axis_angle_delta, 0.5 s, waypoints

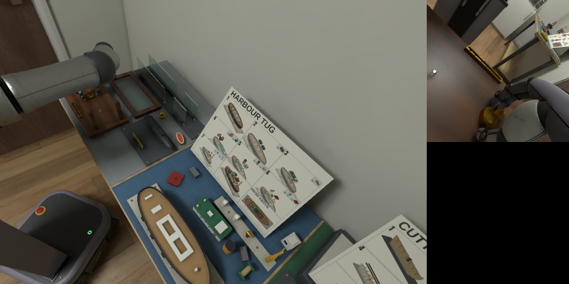R 461 -47 838, 0 0 -100, -77 64 0, 34, tips 12 16 104, 20 62 106, 5 62 106, -8 34 55. Base. Camera -81 -680 1565, 60 9 -80, 34 -93 15

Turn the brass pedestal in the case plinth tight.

position: 0.0 0.0 0.1; rotation: -0.01 0.00 1.00 69.0; gripper: 3.3; thumb: 0.0 0.0 0.0; index: 0.0 0.0 0.0; middle: 0.0 0.0 0.0; ring: 0.0 0.0 0.1
base: 0.0 0.0 0.0
